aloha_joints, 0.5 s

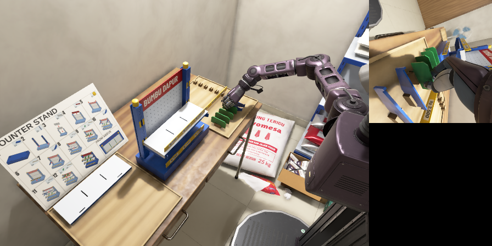R joints 82 75 -108 81 147 -44 -124, 491 -364 55, 48 2 -87, 7 100 5, 0, tips 13 32 104, 17 44 106, 3 43 105, -11 41 103, -23 40 92. Torso joints 574. Base. Camera 291 555 873, 30 -63 -72, -90 -44 0
[1.436, 1.318, -1.878, 1.408, 2.566, -0.774, -2.171, 0.00, 0.013, 0.032, 0.104, 0.017, 0.044, 0.106, 0.003, 0.043, 0.105, -0.011, 0.041, 0.103, -0.023, 0.040, 0.092, 0.574, 0.000, 0.000, 0.000]

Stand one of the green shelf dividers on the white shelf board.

[1.635, 1.389, -1.844, 1.655, 2.273, -0.798, -1.772, 0.00, 0.014, 0.043, 0.101, 0.017, 0.037, 0.103, 0.003, 0.041, 0.104, -0.011, 0.039, 0.102, -0.023, 0.040, 0.092, 0.574, 0.000, 0.000, 0.000]
